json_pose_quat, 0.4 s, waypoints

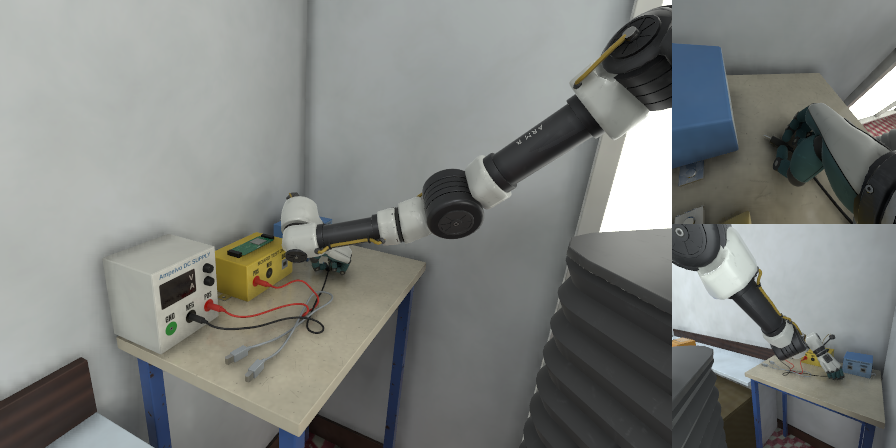R 323 -639 -1, 6 -36 -93, -99 -15 0, 1, tips 18 34 106, 19 56 107, 6 43 71, -10 40 63, -21 39 57. Camera 545 250 442, -24 -91 -33, -97 24 4
{"arm": {"position": [0.323, -0.639, -0.001], "rotation": [0.120, 0.746, -0.640, 0.140], "gripper": 0.001, "thumb": [0.018, 0.034, 0.106], "index": [0.019, 0.056, 0.107], "middle": [0.006, 0.043, 0.071], "ring": [-0.010, 0.040, 0.063], "little": [-0.021, 0.039, 0.057]}}

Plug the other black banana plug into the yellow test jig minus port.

{"arm": {"position": [0.324, -0.637, 0.003], "gripper": 0.000, "thumb": [0.020, 0.053, 0.095], "index": [0.023, 0.039, 0.097], "middle": [0.006, 0.043, 0.066], "ring": [-0.009, 0.040, 0.058], "little": [-0.020, 0.039, 0.054]}}
